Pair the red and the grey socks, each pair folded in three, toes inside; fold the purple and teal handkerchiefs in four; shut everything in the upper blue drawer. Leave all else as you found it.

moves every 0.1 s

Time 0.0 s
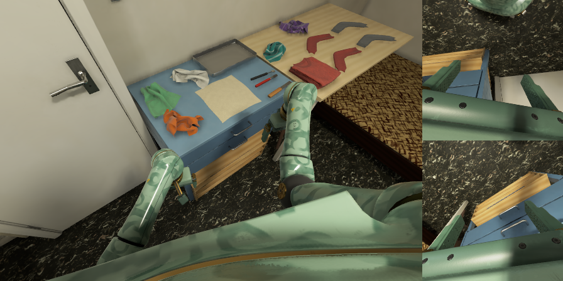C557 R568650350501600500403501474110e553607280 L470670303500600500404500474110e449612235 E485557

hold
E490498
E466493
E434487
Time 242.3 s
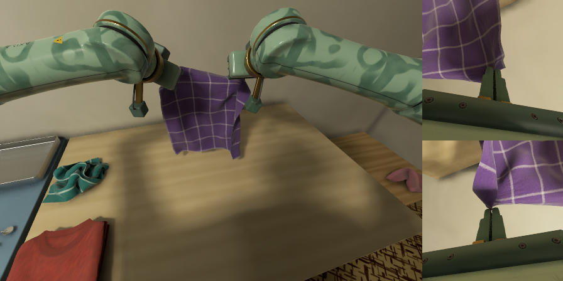C541 R523548369492553585401502490002e593535296 L474548365508552585410468528002e403530293 E500542

hold
hold
hold
hold
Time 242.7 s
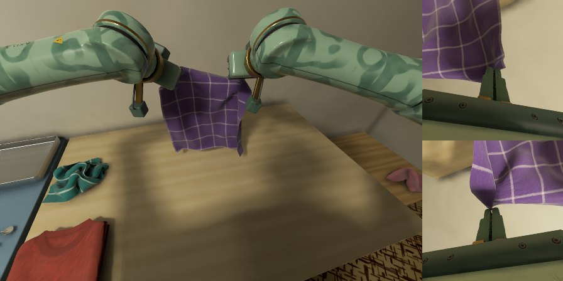C541 R523548369492553585401502490002e593535296 L474548365508552585410468528002e403530293 E500542

R500499499
hold
hold
hold
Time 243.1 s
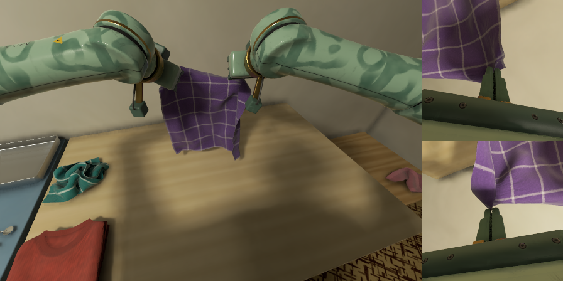C541 R523548368492553585401502490002e593535296 L474548365508553585410468528002e403530293 E500542

hold
hold
hold
hold
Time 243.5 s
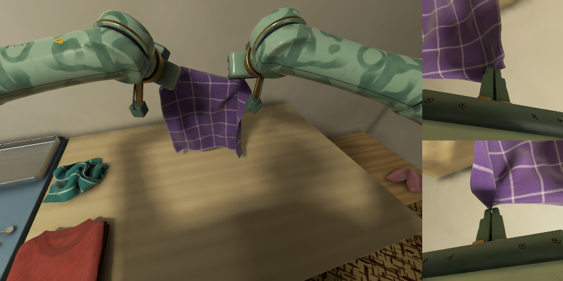C541 R523548368492553585401502490002e593535296 L474548365508553585410468528002e403530293 E500542

hold
hold
hold
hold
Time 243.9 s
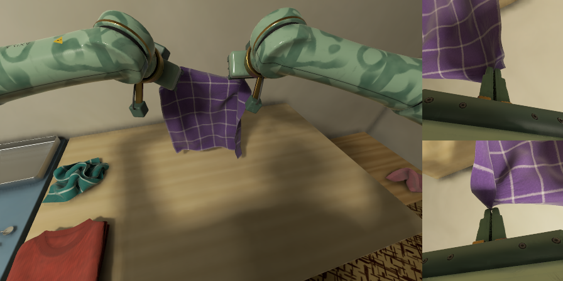C541 R523548368492553585401502490002e593535296 L474548365508553585410468528002e403530293 E500542

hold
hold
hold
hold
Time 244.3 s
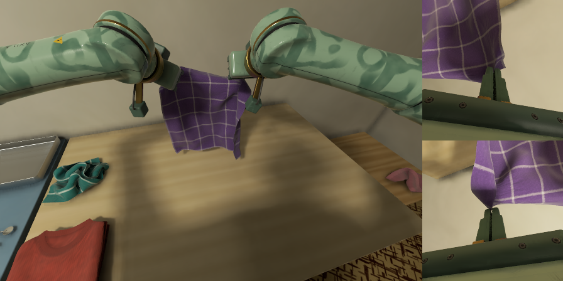C541 R523548368492553585401502490002e593535296 L474548365508553585410468528002e403530293 E500542

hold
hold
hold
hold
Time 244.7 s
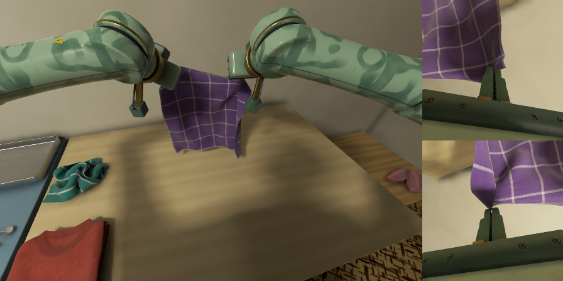C541 R523548368492553585401502490002e593535296 L474548365508553585410468528002e403530293 E500542

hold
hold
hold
R509502508 L509502508
R518504517 L518504516
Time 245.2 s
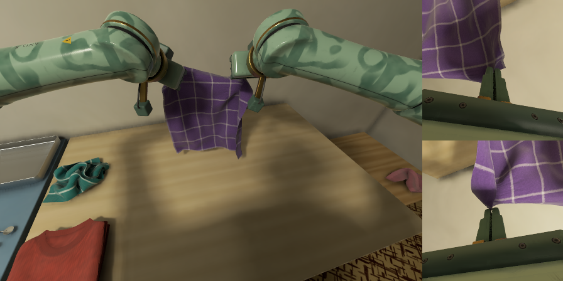C541 R526549371492553585401502490002e594536296 L477549367508553585410468528002e405530295 E500542

R523506520 L522506520
R522505519 L522505520
R520504519 L521504519
R521504519 L521505519
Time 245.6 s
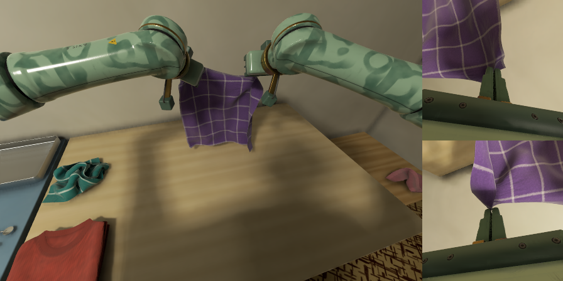C541 R534551379492553584401502490002e597538294 L485551375508553584410468528002e416532299 E500542

R522505519 L521505519
R520506516e506502497 L519506516
R511510501499500500500 L510510501499500499500e510501503
R501514485497500500500 L501515485497500499500
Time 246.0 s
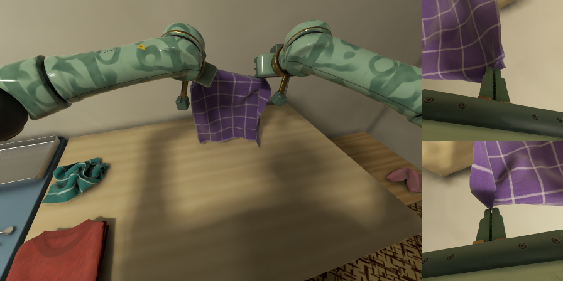C541 R541556383492554584401501490002e600540293 L492555379508554584409469529002e424533301 E500542

R496517478496500499500 L496517478496500500500
R496518478496500499500 L496518478496500500500
R497519478496500500500 L497518479496500500500
R497518478496500500500 L497518478496499500500
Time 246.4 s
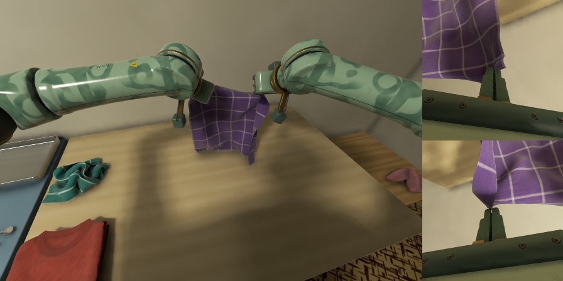C541 R540564374492559580401501490002e603543291 L491564370508559581409471531002e419535301 E500542

R497517478496500500500 L496518478496499500500
R496518478495500499500 L496518478495500500500
R497517478495501499500 L497517478495500500500
R497515477495501500500 L497515477495500500500
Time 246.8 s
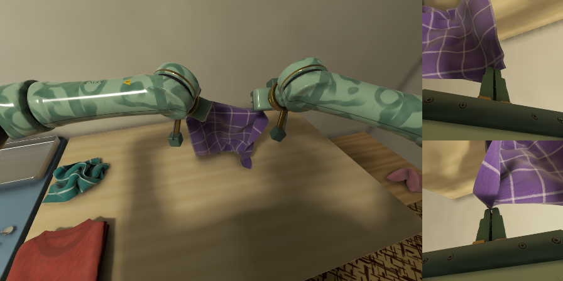C541 R538571364493564576400501490002e606545289 L490571360508564577409473532002e416538300 E500542

R497514477495500500500 L497514477495500500500
R497514477495500499500e503498498 L497514477495500499500
R497514477495500499500 L497514477495500499500
R497514477495500500500 L497515477495500500500
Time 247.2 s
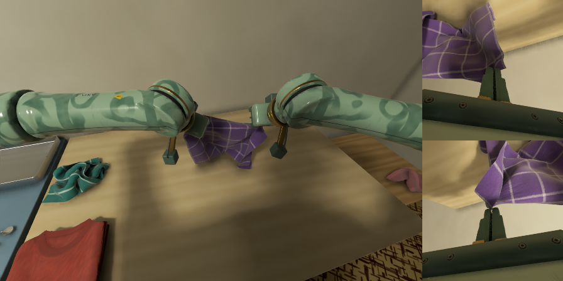C541 R537578354493569572401501490002e607545288 L488578350509569572409477534002e412540299 E500542

R497515477495500499500 L497515477495500500500
R497515477494500499500 L497514477495500500500e496499498
R497514477494500500500 L497514477495499500500
R497514476495500500500 L497514477494499500500
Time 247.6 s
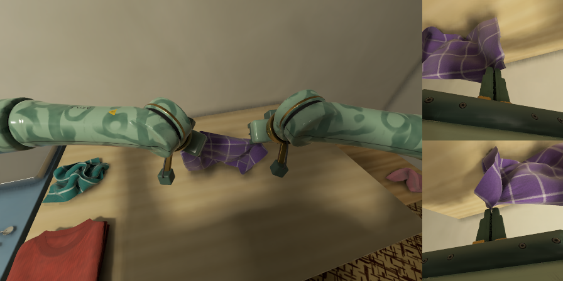C541 R536584344494575566401501490002e608546288 L487584340509574567409479535002e410540298 E500542

R497515477495500499500 L497515477494500500500
R497514477495500499500 L497514477495500499500
R497514477495500499500 L497514477495500499500
R498514477495500499500 L497514477495500500500
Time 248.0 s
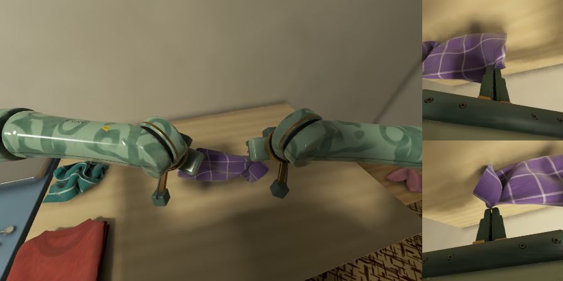C541 R534591334495580560401501490002e608548287 L486591330510579561409483537002e408542297 E500542

R497514477495500500500 L497514477495500500500
R497514478495500500500 L497514478495500500500
R498508486 L498509486
hold
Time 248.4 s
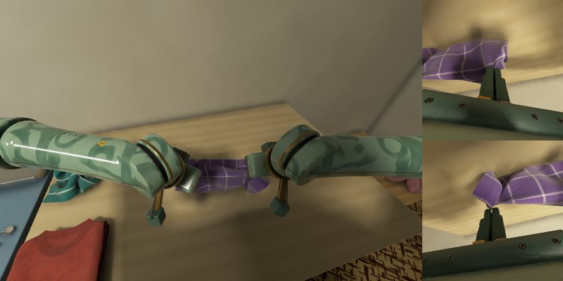C541 R533596327495583556401501489002e608550287 L485596323510582556409485538002e407544296 E500542

hold
R500500500
hold
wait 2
R501485500497500500500 L501485500498500500500
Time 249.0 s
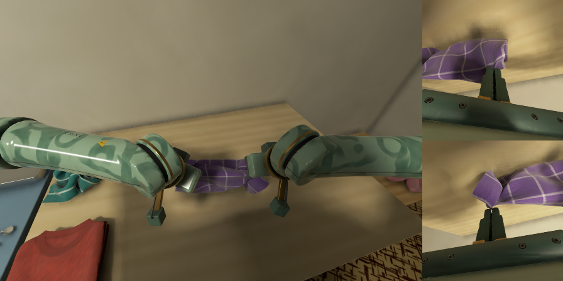C541 R533595327495583555401501489002e608549287 L485595323510582556409485538002e407544296 E500542

R502470500495500499500 L502470500495500499500
R503465500494500499500 L503465500494500499500
R503465500494500500500 L503466500494500500500
R503465500494500500500 L503466500494500500500
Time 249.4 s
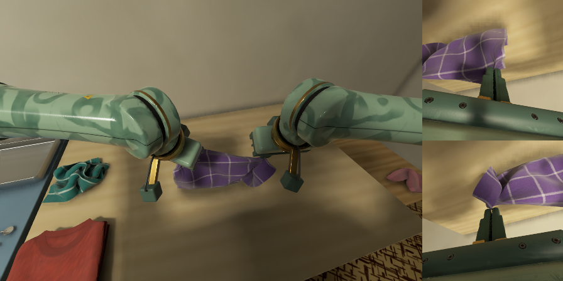C541 R535580327495588548401500489002e608539288 L486580324511587549409489539002e408534296 E500542

R503465501494500499500 L503465500494500499500
R502466500495500499500 L502466500494500499500
R502467499495500500500 L502466500494500500500
R503470494494500499500 L504470494494500500500
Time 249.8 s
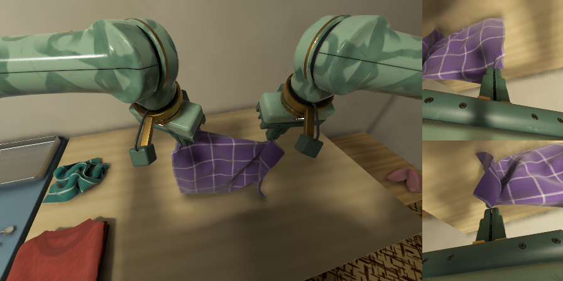C541 R536565327496591541401500489002e607528287 L487565323512591540409494540002e409523295 E500542

R504474488494500499500 L504475488494500499500
R504477485494500499500 L503477485495499499500
R504477485494500499500 L504477485494500500500
R504477485494500500500 L504477485494500500500
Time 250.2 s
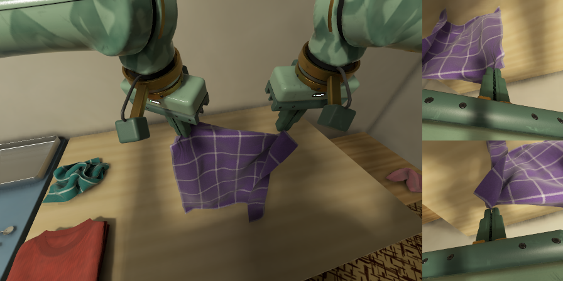C541 R537555321497595532401500489002e607519284 L489555317512594532409498541002e411514293 E500542

R503480487494501500500 L503480487494500499500
R500494497496500499500 L500494497
R497509508 L498510508
R497517514 L497517514e499517507
